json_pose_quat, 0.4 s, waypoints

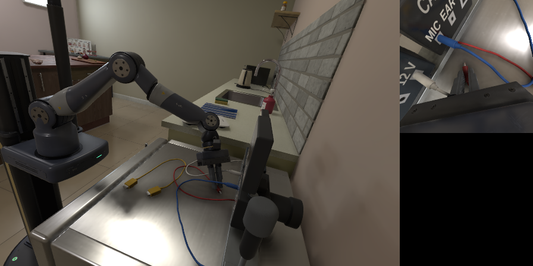R 737 60 974, 42 -42 -81, -71 -70 0, 12. Base. Camera 795 -465 1386, -25 88 -40, 93 33 15
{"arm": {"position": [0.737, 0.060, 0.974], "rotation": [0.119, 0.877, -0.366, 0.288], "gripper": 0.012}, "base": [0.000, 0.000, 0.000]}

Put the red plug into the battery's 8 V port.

{"arm": {"position": [0.734, 0.071, 1.041], "rotation": [0.111, 0.887, -0.341, 0.292], "gripper": 0.000}}
